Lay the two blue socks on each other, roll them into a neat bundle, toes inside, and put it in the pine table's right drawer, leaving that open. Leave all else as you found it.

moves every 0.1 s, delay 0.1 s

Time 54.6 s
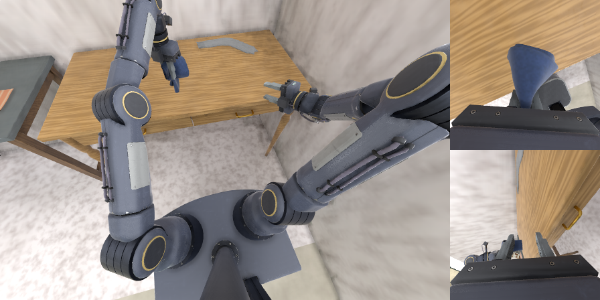C561 R543612379432526569518597482045e572537288 L448604388500600500595500467013e443569313

hold
hold
hold
hold
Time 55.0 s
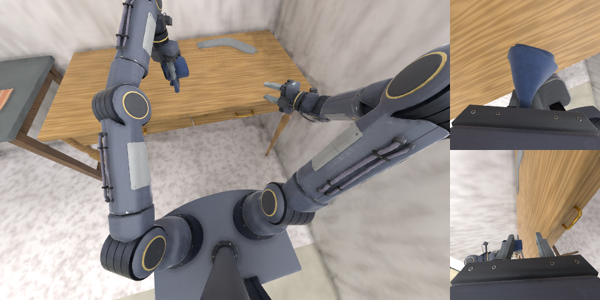C561 R543612379432526569518597482045e572537288 L448604388500600500595500467013e443570313

hold
R499507497
R498516494500501500500
R497530491500502500500
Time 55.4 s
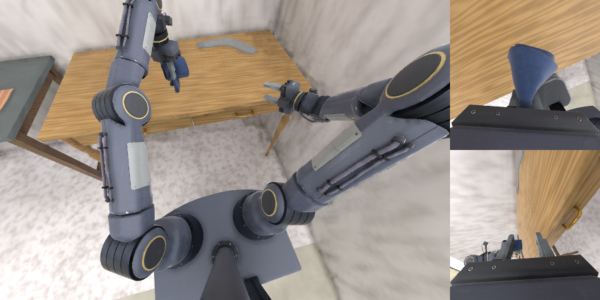C561 R543613378432526569518597482045e572538289 L448604388500600500595500467013e443569313

R496541489500502500500
R494549492500502500500
R494551497
R493550502
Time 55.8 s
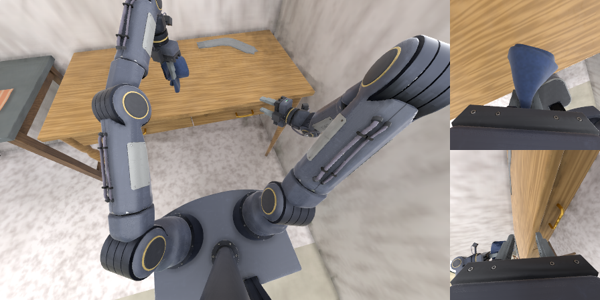C561 R541630375434526571518597481045e572543303 L448604388500600500595500467013e443569313

R492547505
R490541508
R491531508
R493521506
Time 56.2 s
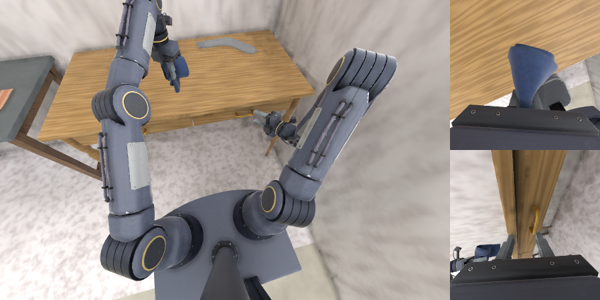C561 R538651377434526571518597481045e573558324 L448604388500600500595500467013e443569313

R495513504
hold
hold
R499499499
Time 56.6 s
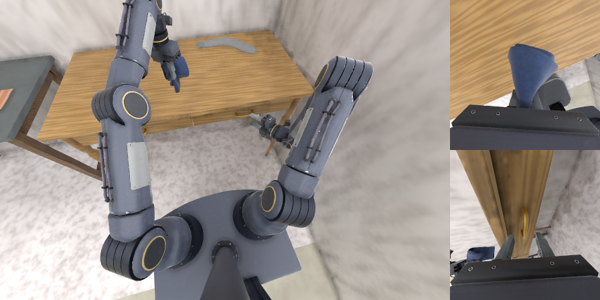C561 R536658380434526571517597481045e572565330 L448604388500600500594500467013e443569313

hold
R499499500500500500497
R496500503
R492502507
R488504512500500500489
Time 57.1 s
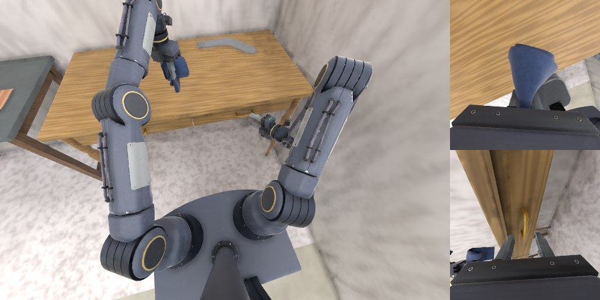C561 R535658380434526571518597481045e572565330 L448604388500600500595500467013e443569313

R486505514
R485505514
R488504511
R491502508
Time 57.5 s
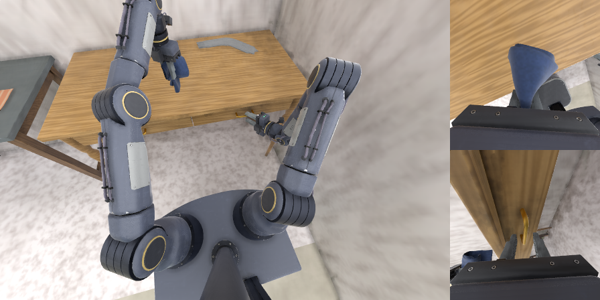C561 R530660386434526571517597481034e569567333 L448604388500600500595500467013e443569313

R493501506
hold
hold
hold
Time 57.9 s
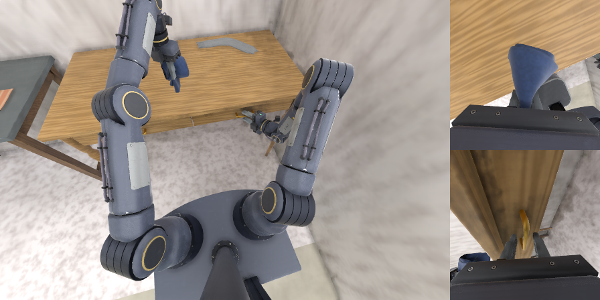C561 R527661389434526571517597481034e567569335 L448604388500600500595500467013e443569313

R500499499500500500466
hold
hold
hold
hold
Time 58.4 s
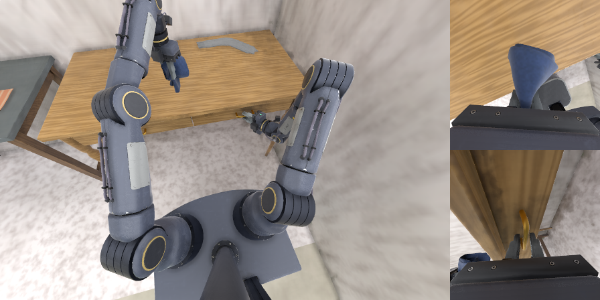C561 R527661389434526571517597481013e567569335 L448604388500600500595500467013e443569313

hold
R500499498 L502500497
R501499495 L506500496500499500500
R502499488 L513500493500497500500
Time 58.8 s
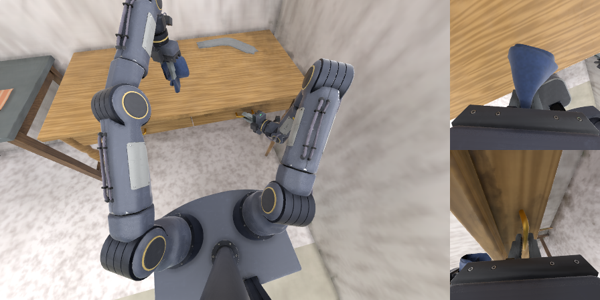C561 R527661389434525571516597481012e567569335 L449604387500600500595500467013e443569312

R504499481 L521501490500495500500
R505499475 L526501487501494500500
R507499470 L528502487501494500500
R507499467e504498497 L529502487500494499500
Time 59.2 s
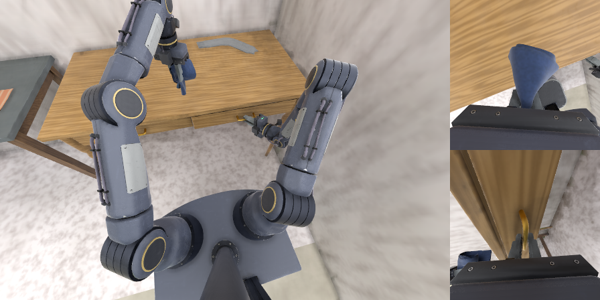C561 R528661382434525571516597481012e569568334 L457605384499600500596501473013e444563308

R508499466 L529502487500493499500
R508499466 L528502487500493500500
R508499466 L528502487500494500500
R508499466 L529502488500493499500
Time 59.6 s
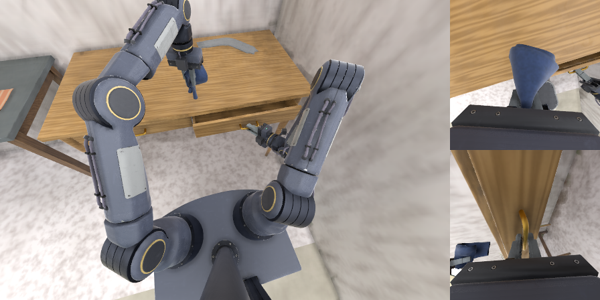C561 R532661368434525571516597480012e572568332 L470606379500600500599501483013e447558304

R508499466 L530502487500493499500
R508499466 L529502487500494500500
R508499466 L528502487500493500500
R508499466 L528502487500493500500
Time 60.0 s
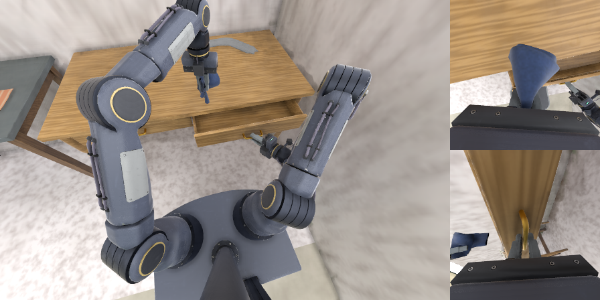C561 R535661353434525571516597481012e578571332 L483607374500600500600500492013e452555302

R508499466 L529502488500493500500
R508499469 L530503487500493499500
R506499474 L529503487500493499500
R505499481 L528501487500494500500
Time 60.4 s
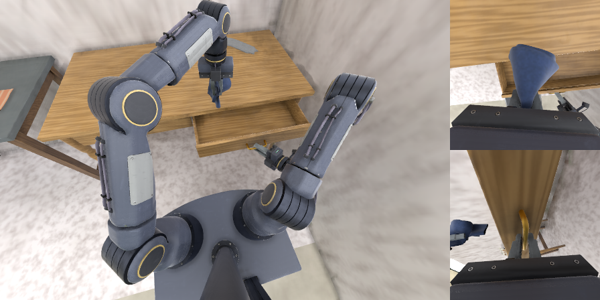C561 R538661339434525570516597480012e585576331 L496609369500600500600500503013e458555300

R504499487 L529502487500494500500
R502499492 L530502487500493500500
L529502488500493500500
L528502488500494500500
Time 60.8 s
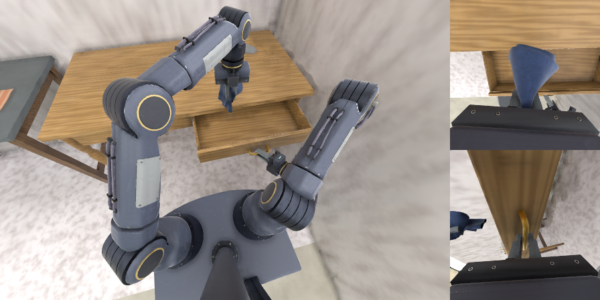C561 R539661334434525570516597481012e589579330 L509610364500600500599500512013e465555299

R501499499 L527502488500494499500
L523502490501494499500
L516500492501496500500
L508500495500498500500
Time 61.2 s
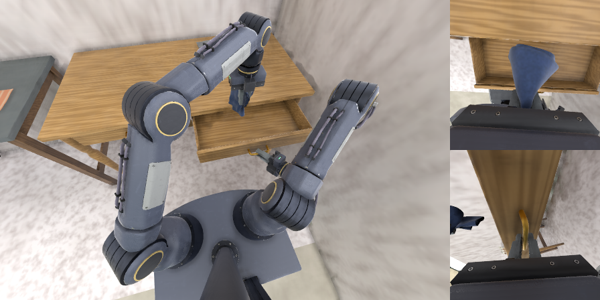C561 R539661333434525570516597480012e589579330 L521611359500600500598500520013e472556298

hold
hold
L499499499500499500500
hold
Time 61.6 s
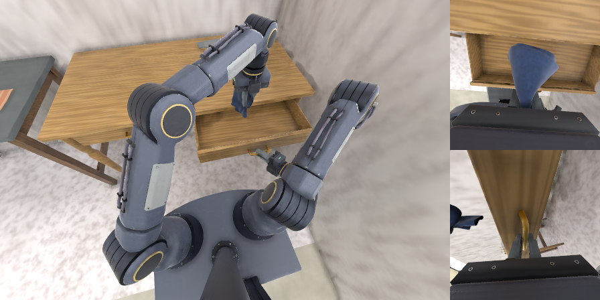C561 R539661333434525570516597480012e589579330 L523611358500600500598500522013e473557297

hold
hold
hold
L499499498
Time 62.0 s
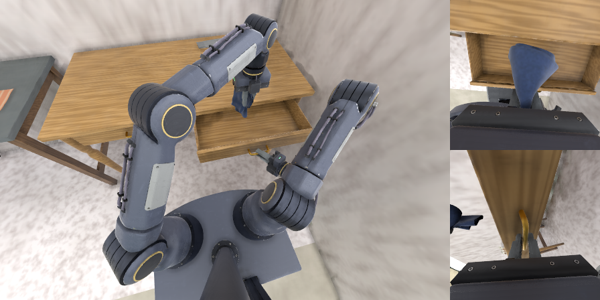C561 R539661333434525570516597480012e589579330 L523611358500600500597500522013e474557297

hold
hold
hold
hold
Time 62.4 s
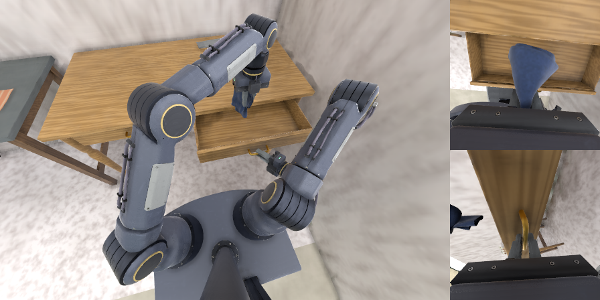C561 R539661333434525570516597480012e589579330 L523611358500600500597500522013e473557297

hold
hold
hold
hold
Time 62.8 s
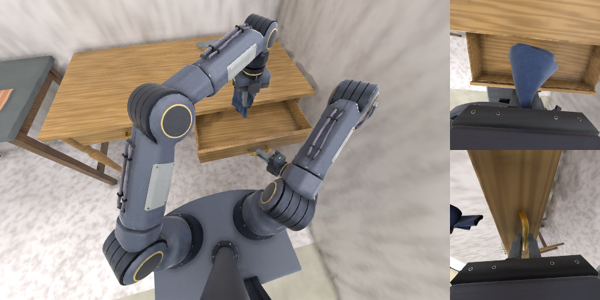C561 R539661333434525570516597480012e589579330 L523611358500600500597500522013e474557297

hold
hold
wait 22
R501499499501500498533 L500506499
L502515499
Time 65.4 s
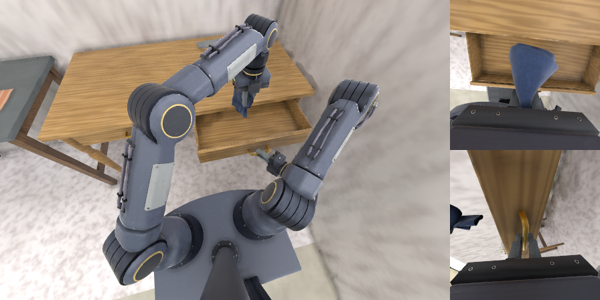C561 R539661333434525570516597480012e589579330 L523611358500600500597500522013e474557297

L505529500
L507540501
L508546501
R499500500500500499500 L507546501
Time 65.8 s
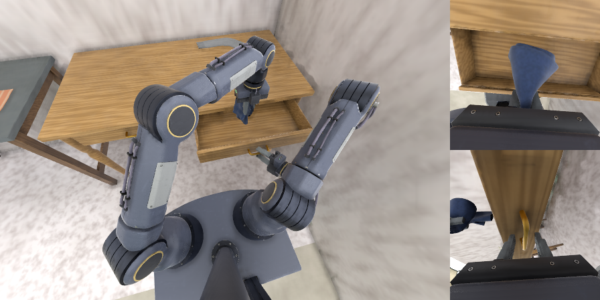C561 R540661333434525571517597481045e589579330 L525626359500600500597500522013e475559299

L504541500
R499499499 L499535499
R501498497 L494528497
R503498495e500500500 L490522497
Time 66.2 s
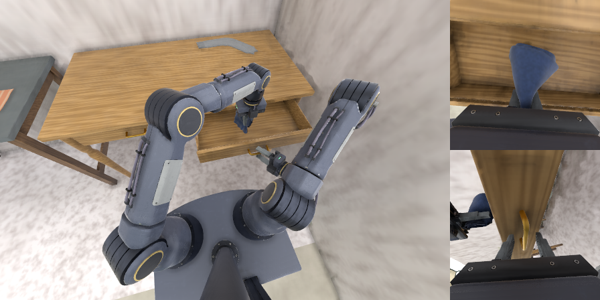C561 R539661333434526571518597481045e589579330 L527643359500600500597500522013e477563302

R506497492 L486517496
R509496489 L484514496
R511495488 L484512495
R511495487 L483513495
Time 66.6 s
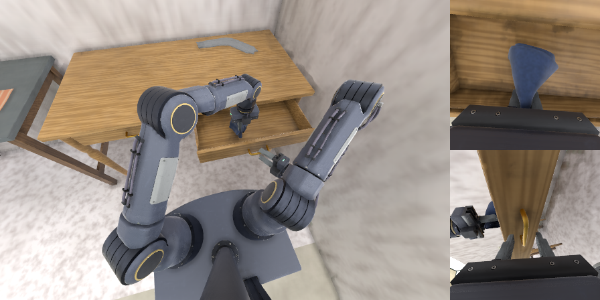C561 R543660330434526571518597481045e590578328 L521651358500600500597500522013e473563303

R511494486 L483513496
R511494487 L483512496
R511495487 L483513495e489499503
R509496488 L483512495
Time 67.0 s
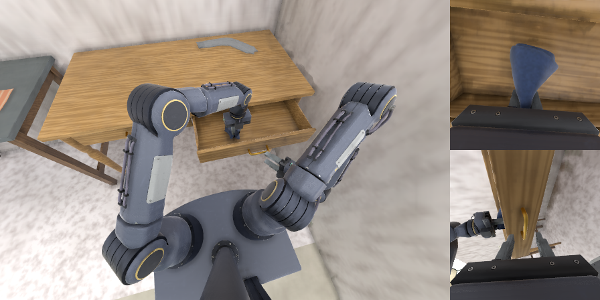C561 R548658325434526571518597481045e594577324 L514657356500600500597500522013e469561303

R507496491 L484512495
R505497494 L485511496500500502500
L489510497499500506500
L493508498498499510500
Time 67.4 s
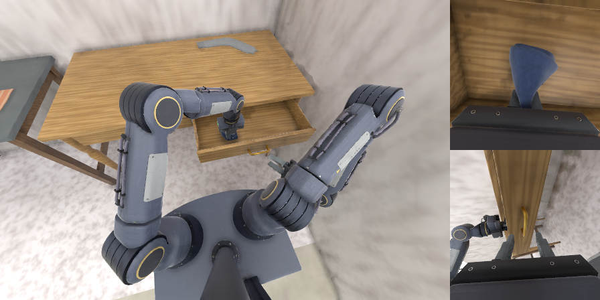C561 R551657321434526571518597481045e597576322 L507663355498600500598502522013e466561304

L498506499497499513500
L500504499496500516500
L502503499496500517500
L502502500497500516500
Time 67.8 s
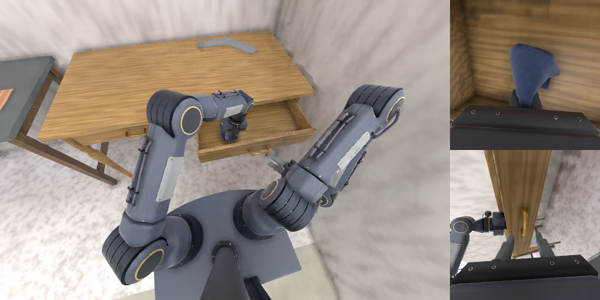C561 R551657321434526571518597481045e597576322 L506665355477597494595524521013e475567306

L501501499498500512500
L500501499499500508500
L500500499
hold
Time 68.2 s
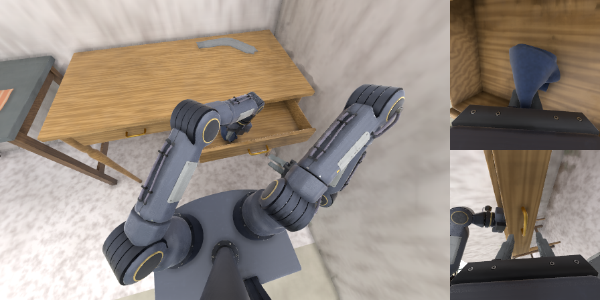C561 R551657321434526571518597481045e597576322 L507666355462592492590538520013e485575306

hold
hold
L499499499500500501500
hold
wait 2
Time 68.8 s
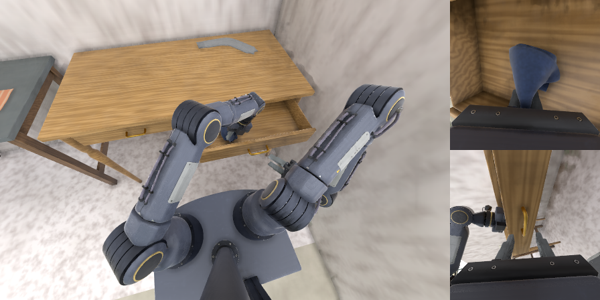C561 R551657321434526571518597481045e597576322 L507666355462592492590539520013e485575306

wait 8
L500500499500500500540
L500500499500500500540
L499499499500499500540
L499499499500499500540
L499499499500500500540
L500499499500500500538
L500499499
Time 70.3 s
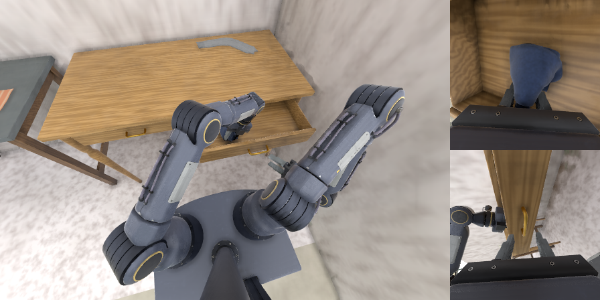C561 R551657321434526571518597481045e597576322 L507666355462592491590539521043e485575306

hold
hold
hold
L500499499
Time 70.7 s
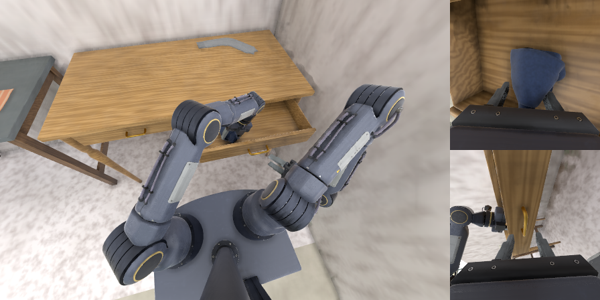C561 R551657321434526571518597481045e597576322 L507666355462592491590539521067e485575306

L502495499
L505488500500500500508
L508479501
L508473501500500499500
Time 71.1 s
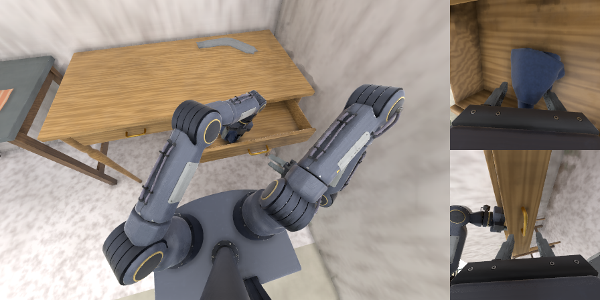C561 R551657321434526571518597481045e597576322 L508663355462592491590539521075e486575306

L507468499501501496500
L504462497502501492500
L501455493503500487500
L499451492504499484500
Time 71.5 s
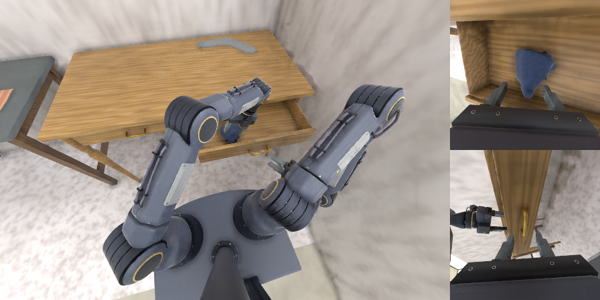C561 R551657321434526571518597481045e596576322 L512649355468594493592533520075e483568302

L498448491504500482500
L498452491504500483500
L498462493503500487500
L499476495501500492500
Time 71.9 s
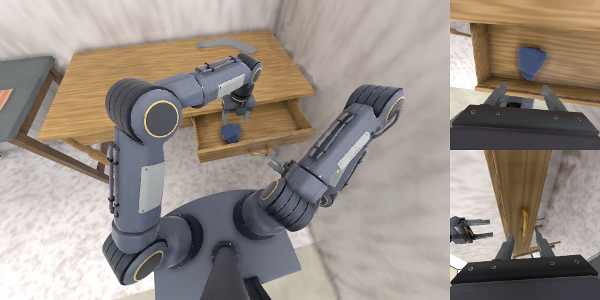C561 R551657321434526571518597481045e597576322 L511628352493600499597507522075e467551294

L500489497
hold
hold
hold
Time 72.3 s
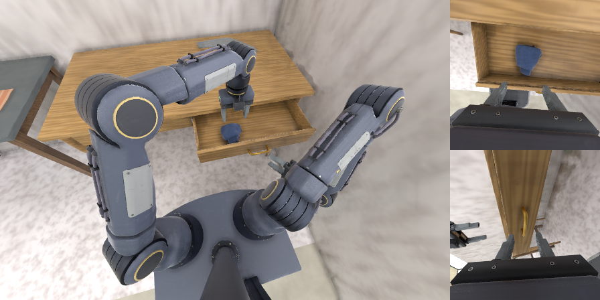C561 R551657321434526571518597481045e597576322 L511622351500600500598500522075e462548291

hold
hold
hold
hold
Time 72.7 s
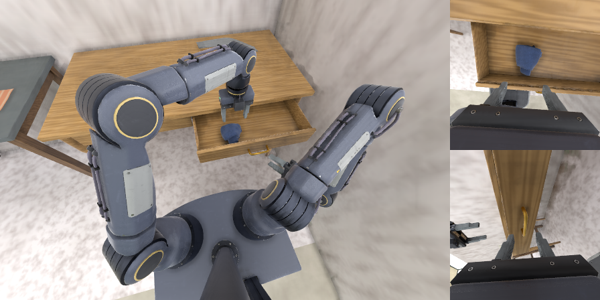C561 R551657321434526571518597481045e597576322 L511622351500600500598500522075e463548291

L499499499
hold
hold
